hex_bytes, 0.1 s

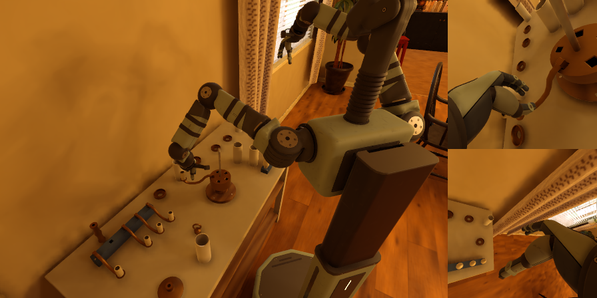R 267 311 1086, 0 100 0, -25 0 97, 81, tips 13 -11 103, 20 89 104, 5 90 105, -9 34 55. L -158 737 790, -2 100 -1, 6 -1 -100, 25, tips 12 -20 104, 20 -58 105, 5 -58 105, -8 -34 55. Base. Camera 1642, -1 60 80, 100 2 0

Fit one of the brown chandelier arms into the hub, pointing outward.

800800800800800800000800800800800800800800800800800800800844811755800800800AF9800800800800800800800800800800800800800800800
